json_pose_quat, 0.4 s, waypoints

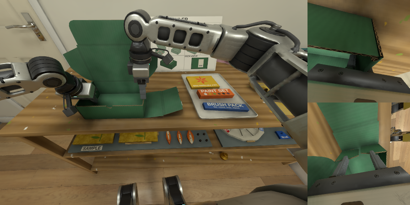R 443 -20 883, 1 1 -100, -99 12 -1, 64. L 479 211 823, 44 -2 -90, 14 99 4, 16. Base. Head -8 46. Camera 116 -12 1143, 69 -10 -72, -15 -99 0
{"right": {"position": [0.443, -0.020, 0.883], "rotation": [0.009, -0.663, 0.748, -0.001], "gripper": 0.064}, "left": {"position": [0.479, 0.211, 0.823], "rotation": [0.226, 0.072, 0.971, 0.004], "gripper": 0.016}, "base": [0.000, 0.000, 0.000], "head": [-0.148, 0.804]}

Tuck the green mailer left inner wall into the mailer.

{"right": {"position": [0.442, -0.020, 0.867], "rotation": [-0.001, -0.665, 0.747, 0.000], "gripper": 0.067}, "left": {"position": [0.480, 0.214, 0.796], "rotation": [0.219, 0.072, 0.973, 0.023], "gripper": 0.012}}
